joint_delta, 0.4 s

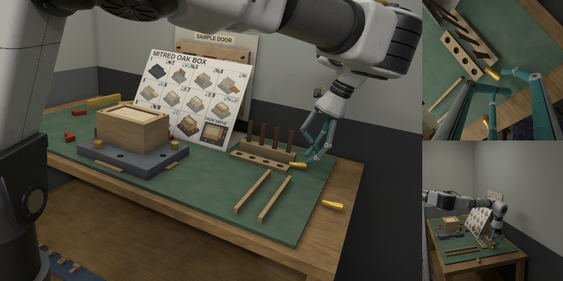R joints 68 59 -76 64 99 -79 94, 597 -508 61, 2 29 -96, -6 -95 -29, 54, tips 0 41 169, 25 15 200, -26 15 200. Torso joints 470. Base. Camera -326 -340 456, 92 11 -39, 15 -99 8

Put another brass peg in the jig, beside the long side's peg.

R484488494498485519509499t500499500i500500500m500500500 B500500500
